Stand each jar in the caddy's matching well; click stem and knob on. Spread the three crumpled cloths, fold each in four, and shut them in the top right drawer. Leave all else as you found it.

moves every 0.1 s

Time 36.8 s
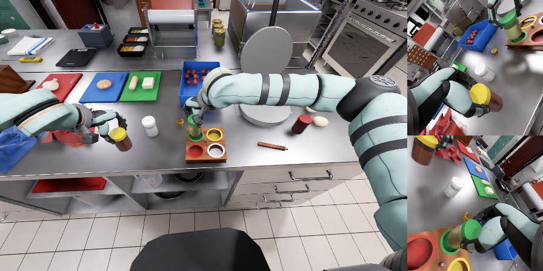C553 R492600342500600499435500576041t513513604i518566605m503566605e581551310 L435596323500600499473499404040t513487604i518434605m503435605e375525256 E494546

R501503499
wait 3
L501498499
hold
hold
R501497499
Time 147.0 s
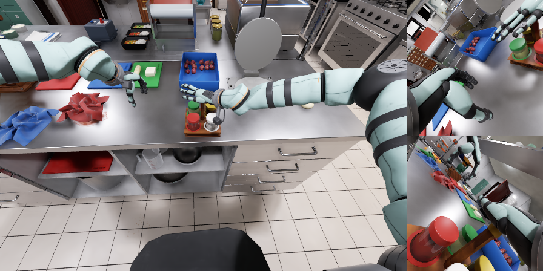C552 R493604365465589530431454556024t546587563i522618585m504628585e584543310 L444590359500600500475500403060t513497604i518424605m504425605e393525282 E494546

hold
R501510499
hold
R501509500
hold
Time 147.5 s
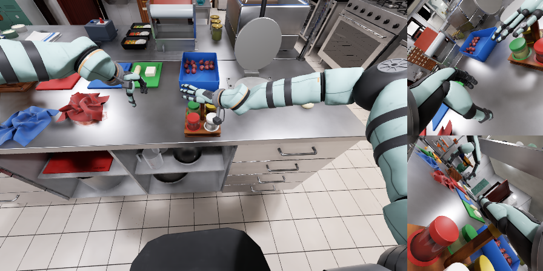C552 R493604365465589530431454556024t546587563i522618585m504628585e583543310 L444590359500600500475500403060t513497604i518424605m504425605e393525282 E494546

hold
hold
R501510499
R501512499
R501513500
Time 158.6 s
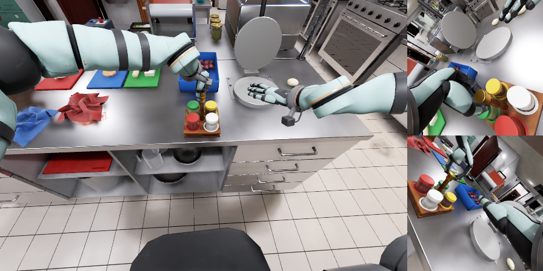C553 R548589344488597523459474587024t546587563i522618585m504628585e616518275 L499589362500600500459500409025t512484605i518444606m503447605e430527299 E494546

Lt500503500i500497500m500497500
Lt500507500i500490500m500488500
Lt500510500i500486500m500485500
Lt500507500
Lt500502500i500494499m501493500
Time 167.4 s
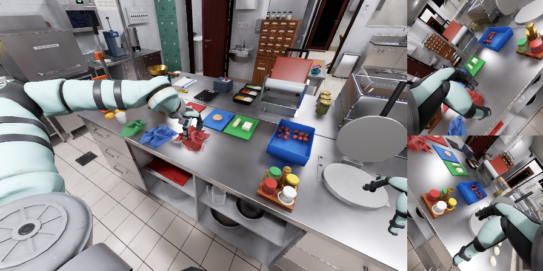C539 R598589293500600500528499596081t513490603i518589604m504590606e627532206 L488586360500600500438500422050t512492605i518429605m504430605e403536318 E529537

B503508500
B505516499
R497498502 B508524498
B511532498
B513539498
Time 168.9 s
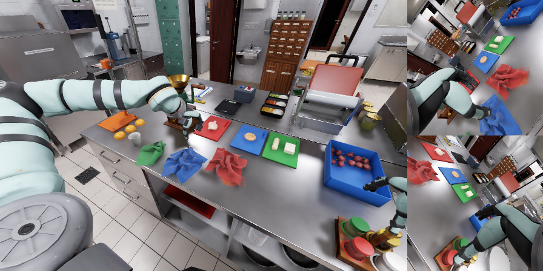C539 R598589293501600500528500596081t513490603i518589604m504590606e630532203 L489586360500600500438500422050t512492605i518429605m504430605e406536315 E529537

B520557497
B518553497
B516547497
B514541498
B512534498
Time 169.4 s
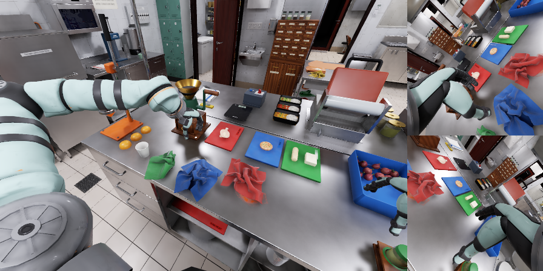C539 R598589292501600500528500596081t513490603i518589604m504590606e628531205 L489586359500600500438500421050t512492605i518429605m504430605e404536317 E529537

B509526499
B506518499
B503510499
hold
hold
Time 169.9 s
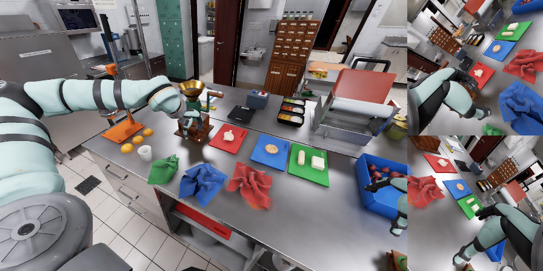C539 R598589292501600500528500596081t513490603i518589604m504590606e628531204 L489586359500600500438500422050t512492605i518429605m504430605e404536318 E529537

hold
hold
hold
E499500
E484506
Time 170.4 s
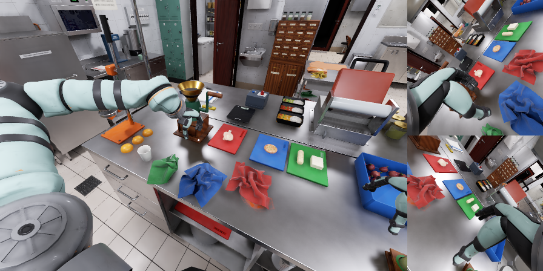C539 R597589293500600500528499596081t513490603i518589604m504590606e628532207 L488586360500600500438500421050t512492605i518429605m504430605e403536318 E528537

E457516
E430526
E418531
E428527
E454517
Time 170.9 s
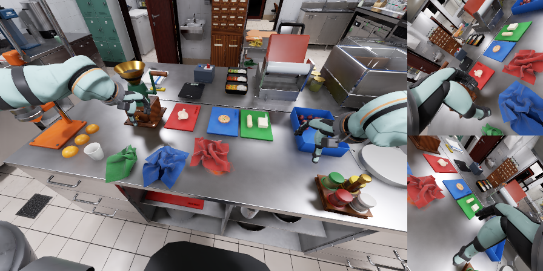C546 R569586324500600501494499600081t513490603i518589604m504590606e627529253 L444583349500600500469500405050t512492605i518429605m504430605e378533281 E508545

hold
hold
hold
hold
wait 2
R497502500t500503501i500493501m500496500 L502502499t500495500i500505500m500504500
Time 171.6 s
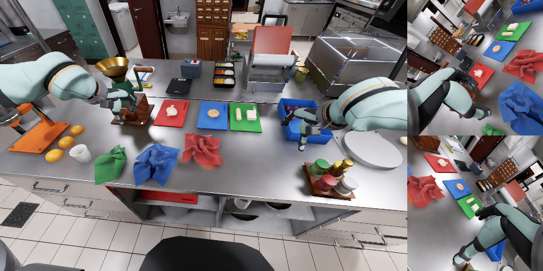C547 R564585327500600501489499599081t513490603i518589604m504590606e626528259 L438583347500600500474500404050t512492605i518429605m504430605e375533275 E506546

R494506502t500509501i500487501m500490500 L505506500t500494500i500506500m500505500
R489512505t500512501i500485501m500489500 L509513502500499500500t500494500m500505500
R483517508t500512500i500488500m500489500 L513519503t500495500i500505500m500505500
R479522510t500511500i500488500m500489500 L517524504500499500500t500496500i500505500m500505500
R476525512500501500500t500511500i500489500m500488500 L519527504500499500500t500496500
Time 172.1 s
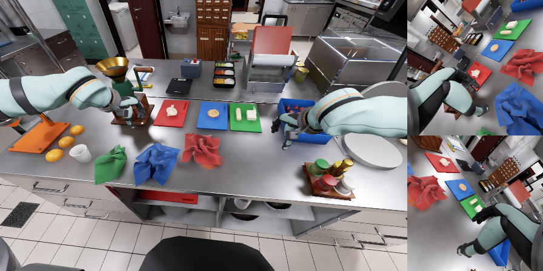C547 R557594331500600500489500599056t513504605i517570605m504575606e622533270 L444592348500600500475500403035t512485605i518437605m504437605e378538282 E506546

R475527512t500513500i500495500m500488500 L519529503500499500500t501494499i500503500
R474527511t500511500i500495500m500490500 L519529503501499500500t500499500i500501500
R475526511t500503500i500496500m500494500 L519528504501498500500t500493498i500504499m500503499
R475526511t500503500m500497500 L520528504t500501500i500500501m500501500
R476526511t500503499i500497499m500498499 L520529503500499500500i500499500
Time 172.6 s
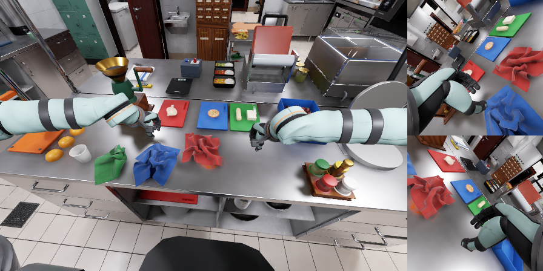C547 R543609338501600500490500599033t513516605i517561605m504562606e611544285 L454609351500600500477500403025t513479604i518441605m504440605e385548293 E506546

R476526512501501501500t501512497i500492498m500495498 L520528504
R475526512t500502500i500498500m500499500 L520529504500499500500i500499500
R475527511t500498501i500502501e474520518 L519529504501498500500
R475527511500500500500 L519529503
R476526512 L519529503500499499500
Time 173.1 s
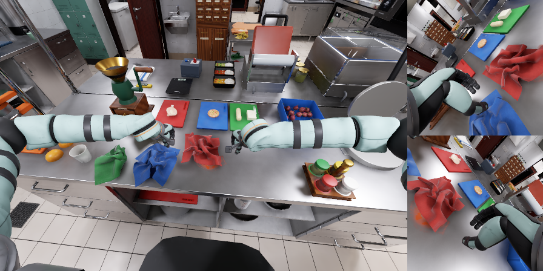C547 R529625345500600500491500600028t513519605i517559605m504560605e597555296 L465626354499600500480500402030t513482604i518439605m504440605e395561301 E506546

R478528511 L518529503500499499500
R479530509i500501500 L517530502e521516511
R482532507 L515531502e526501516
R485533505 L513531502e530489519
R489530503 L510528501e532485519
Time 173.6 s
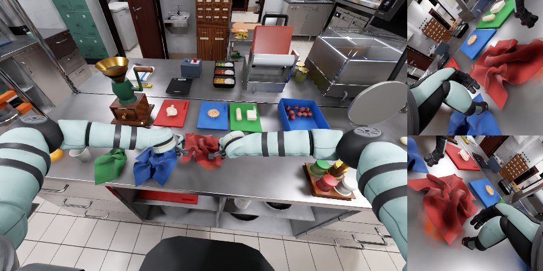C547 R518643350500600499491501600030t513518605i517561605m504560605e584569300 L474644356500600500481500402030t513482604i518439605m504440605e408564308 E506546

R493527502 L508524500500499500500e533485517
R496519501 L505516500e528487513
R497510500 L503508500e519490508
R499504499 L501503499e510496504
hold
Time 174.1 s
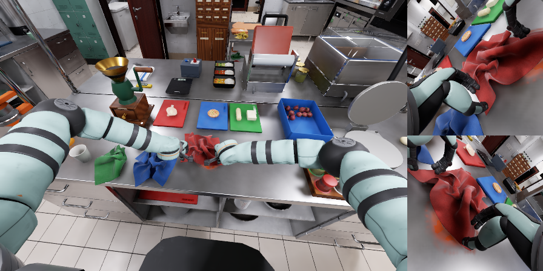C548 R515652351500600500491500600030t513518605i517561605m504560605e579576299 L476652356500600500481500402030t513482604i518439605m504440605e419558314 E506546

hold
hold
hold
L502499499
hold
L502498499
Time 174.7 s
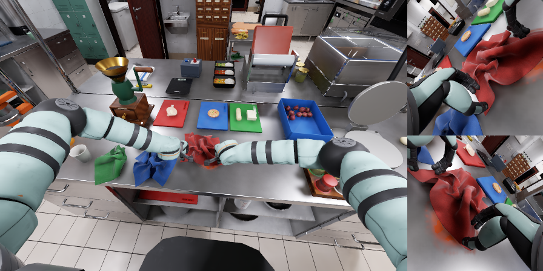C547 R516652351500600500491500600030t513518605i517561605m504560605e579576299 L476652356500600500481500402030t513482604i518439605m504440605e420559314 E506546

hold
hold
hold
R500500499500501500500 L500500498e508495503
R500501499 L499501498e517486506
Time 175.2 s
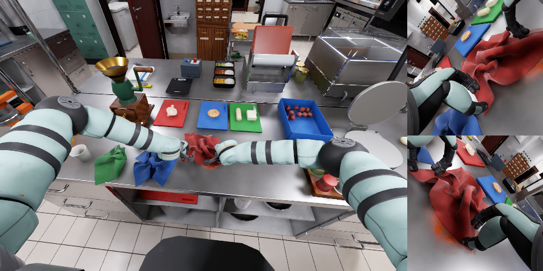C547 R515653351500600500491500600030t513518605i517561605m504560605e579576299 L477653356500600500481500402030t513482604i518439605m504440605e421557315 E506546

R500502498 L498500499501501501500e518485506
R500502498 Le511491503
R500502499 L499500499
R500501499 L499501500
R500502499 L499502499e497508499
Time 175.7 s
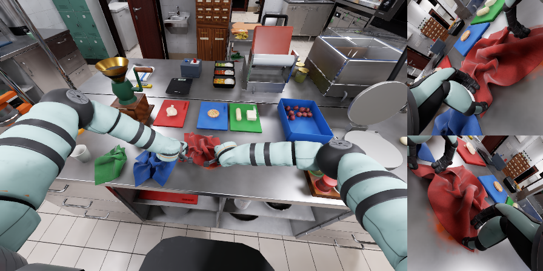C547 R515654351500600500491500600030t513518605i517561605m504560605e578577299 L476654356500600500480500402030t513482604i518439605m504440605e425554316 E506546

R500502499 L499501500500499500500e494509498
R501502499m500501500 Le497507499
R501502499 L500499499
R501498499m499502501
hold
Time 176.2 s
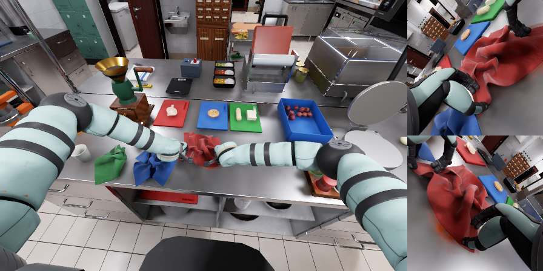C547 R515655352500600500491500600030t513518605i517561605m503560605e578577299 L476654356500600500481500402030t513482604i518439605m504440605e424556316 E506546

R500499499 L500498500
hold
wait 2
L500499499
R501500499 L500500499
Rm501501500 L500501499
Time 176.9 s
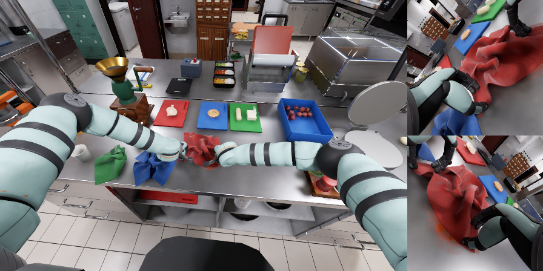C547 R515655351500600500491500600030t513518605i517561605m503561605e578577299 L476654357500600500481500402030t513482604i518439605m504440605e424556316 E506546

L500501499
R500501499 L501501499
L501501499499500500500
L500501499
hold
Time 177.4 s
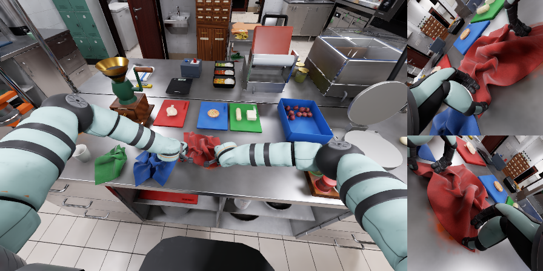C547 R515655352500600500491500600030t513518605i517561605m504561605e578578299 L476655357500600500481500402030t513482604i518439605m504440605e424557316 E506546

Rm500501501 Lm499499500
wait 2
Rt500505500i500496500m500497501 Lt500497500i500503500m500504500
Rt500506500i500495500m500496501 L500501499t500496500i500504500m500505500
Rt500506500i500494500m500495500 Lt500496500i500504500
Rt500505500i500494500m500495500 Lt500496500i500504500m500505500
Rt500505500i500494500m500496500 Li500504500m500505500
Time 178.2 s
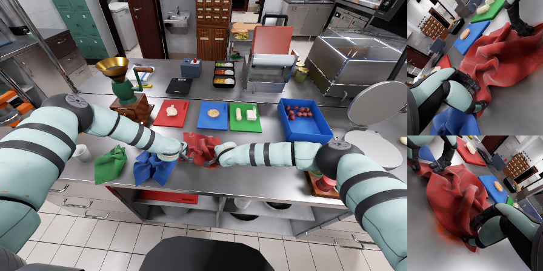C547 R515655352500600500491500600018t513524605i517555606m504555605e578578299 L476655357500600500481500402021t513478604i518443605m503445605e424557316 E506546

Rt500505500i500494500m500496501 Lt500497500i500504500m500505500
Rt500505500i500494500m500496501 Lt500497500i500504500m500505500
Rt500506500i500494500m500496501 Lt500496500i500504500m500505500
Rt499506500i500494500m500496501 Lt500496500i500504500m500505500
Rt499506499i500494499m500495500 Lt500496500i500504500m500505500
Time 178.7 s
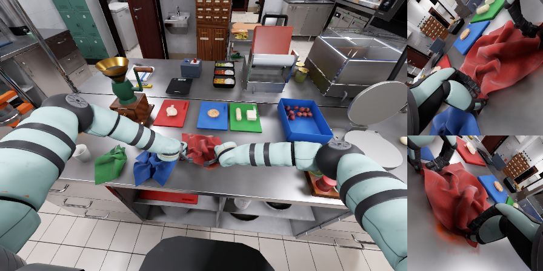C547 R515655352500600500491500600003t513531605i518546606m504547605e578578299 L476655357500600500481500402011t513474604i518450605m503452605e424557316 E506546

Rt500506500i500493499m500495500 Lt500496500i500504500m500505500
Rt500507499i500493498m500495500 Lt500495500i500504500m500505500
Rt500504499m500495500 Lt500495500i500504501m500505500
Ri500496499m500498500 Lt500495500i500504501m500505500
Rt501513496i499494498m500498498 Lt500495500i500505500m500505500
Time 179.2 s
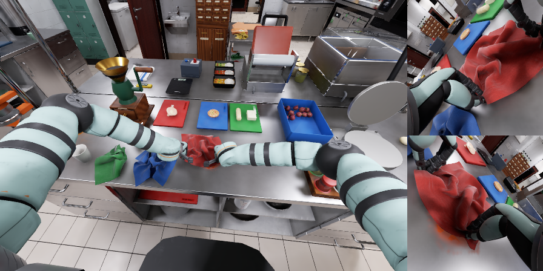C547 R515655352500600500491500600000t512531606i518542606m504543606e578577299 L476655357500600500481500402000t513469605i517456606m503459606e424556316 E506546

Rt502520493i499491496m500497497 Lt499494499i500506498
Rt502523491i498489495m500495497 Lt500494499i500504499m501502499
R501500499 Lt500490497i500505498m501504498
L500501499t501484494i499508497m501506497
Rt503521492 Lt501481492i499511495m501508496
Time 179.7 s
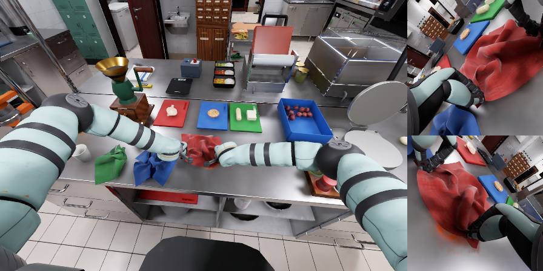C547 R515655352500600500491500600000t511534605i515543606m503543605e578578299 L476655357500600500481500402000t513467605i518460605m503461606e424556316 E506546

R500501499
hold
R501501499
Ri501487495
L499501499
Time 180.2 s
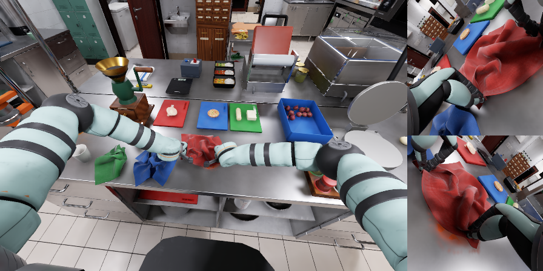C547 R515655352500600500491500600000t511534605i515543606m503543605e578578299 L476655357500600500481500402000t513468605i515461604m506462605e424556316 E506546

hold
hold
L500502499
hold
hold
L500501499
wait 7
R501498500 L500498499500501500500e504495501
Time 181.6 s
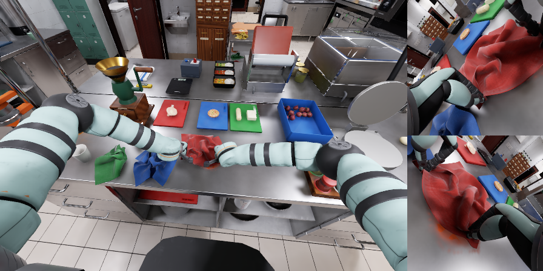C547 R515655352500600500491500600000t511534605i515543605m503542605e578578299 L476655357500600499481499402000t514468605i515461604m506462605e424556316 E506546

R502493501 L500493499
R504484502 L500484500501502500500
R505475502 L500476500501503500500
R505469504500501500500 L500470502500504500500m498505497
R507466505 L501467503500504500500
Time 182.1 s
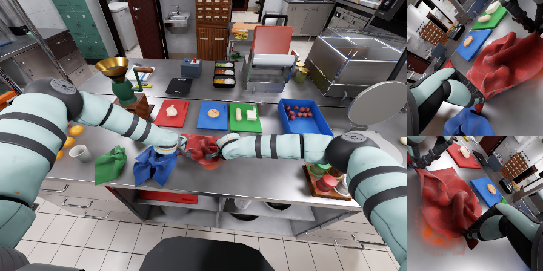C547 R517644353500600500492500600000t511533605i515543605m503542605e581572299 L476644358500600500476500403000t513467605i515460604m504463605e423548316 E506546

R509466508 L502466506500503500500
R511467510e509476503 L502467509500502500500
R512467511e508476502 L503468511
R512468511e509478500 L503468512
R513468512 L504468512t502488496i502506498m501497500
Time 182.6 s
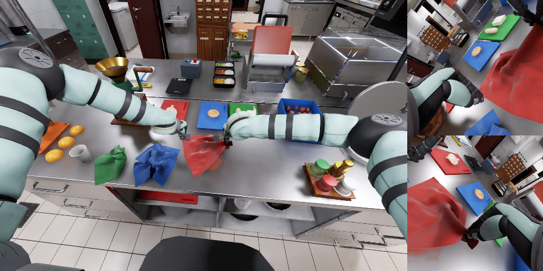C548 R524626359500600500492500600000t511533605i515543605m503542605e587559300 L477627364500600500473500404000t512466605i515459605m503465604e423533314 E506546

R514469512 L505469512
R516470513 L507469513
R517472513 L510471514t501493498i501505498m500499500
R519473513 L514473514t500498499i501502499m500498500
R522475514 L516474515t500498499i501501500
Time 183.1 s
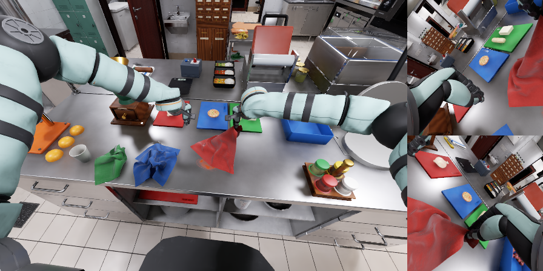C548 R533611367500600500492500600000t511533605i515543605m503542605e592550299 L483612372500600500473500404000t513467605i518460605m504460604e429523312 E506546

R524478515 L519477515
R525480514 L521479515t500495498
R527482514 L523482515i500501499
R527484515501500500500 L525484515
R528486515 L526486515
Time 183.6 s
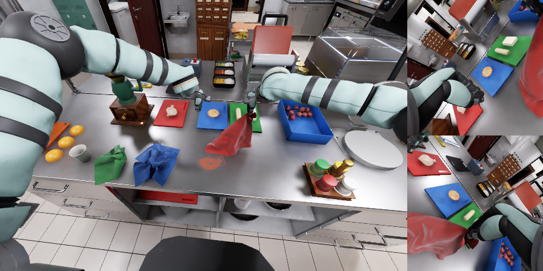C548 R547602376500600500492500600000t511533605i515543605m503542605e596546296 L495602381500600500473500404000t512466604i518460605m504459604e439522313 E506546

R529487514 L526487514
R530487514 L526487514
R528488514 L526488514
R525489513 L524489513
R522490511 L520490511
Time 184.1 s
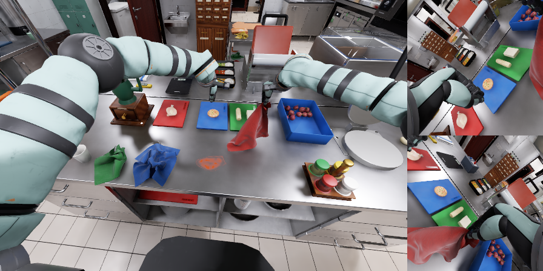C548 R563596384500600500492500600000t511533605i515543605m503542605e598546295 L509596389499600500473499404000t512467604i518460605m504459604e453529314 E506546

R515492507 L513493507
R508494503 L507495503t500496499
R502496500
hold
Lt500496498i500499500
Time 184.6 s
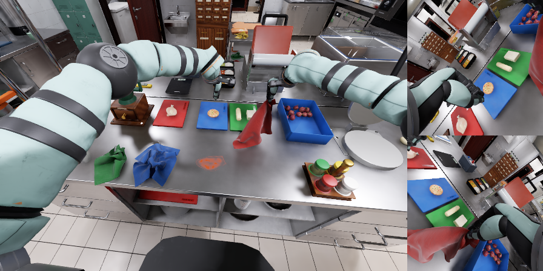C548 R566595386500600500492500600000t511533605i515543605m503542605e598546295 L512595391500600500473500404000t512467605i518460605m504459604e458532314 E506546

hold
R499499499
hold
hold
L498498498
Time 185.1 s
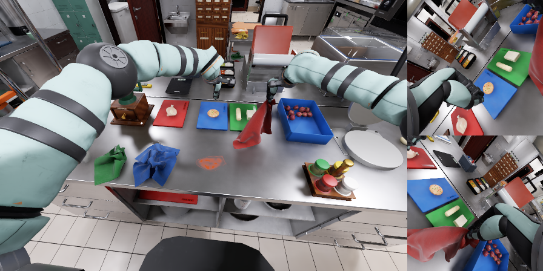C548 R566595386500600500492500600000t511533605i515543605m503542605e598546295 L512595391500600500473500404000t512467604i518460605m504459604e458532314 E506546

hold
hold
L498499498
hold
hold
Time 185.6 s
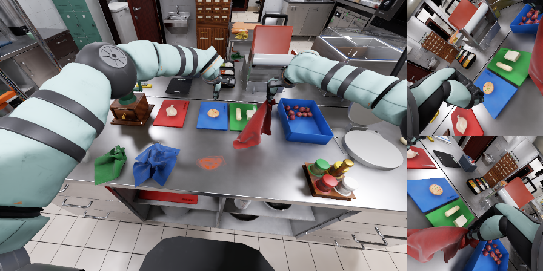C548 R566595386500600500492500600000t511533605i515543605m503542605e598546295 L512595391500600500473500404000t512467604i518460605m504459604e457532314 E506546

hold
Lt500497499
hold
hold
hold
